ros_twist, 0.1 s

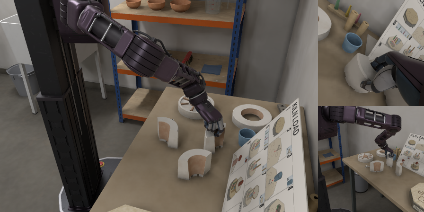R 503 -243 72, 0 0 -100, 80 -61 0, 26, tips 16 24 106, 20 63 106, 3 62 105, -8 33 56, -17 33 50. Base. Camera 383 -1045 712, -6 83 -56, 100 6 -2

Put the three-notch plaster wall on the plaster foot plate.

twist: {linear: {x: 0.000, y: 0.000, z: 0.000}, angular: {x: 0.00, y: 0.00, z: 0.00}}
gripper: {position: 0.011}
thumb: {thumb_x: 0.000, thumb_y: 0.000, thumb_z: 0.000}
index: {index_x: 0.000, index_y: 0.000, index_z: 0.000}
middle: {middle_x: 0.001, middle_y: -0.012, middle_z: 0.004}
ring: {ring_x: 0.000, ring_y: 0.000, ring_z: 0.000}
little: {little_x: 0.000, little_y: 0.000, little_z: 0.000}
cmd_vel: {linear: {x: 0.000, y: 0.000}, angular: {z: 0.00}}
